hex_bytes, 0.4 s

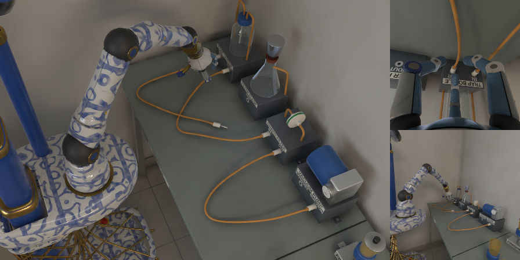R 102 1346 1215, 34 91 23, -17 -18 97, 38, tips 0 -27 146, 23 13 147, -23 13 146. Base. Camera 1440, 3 82 57, 100 -4 0

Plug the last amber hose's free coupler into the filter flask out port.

8052E57909AB880AFDBBC800800800800800800800800800800800800
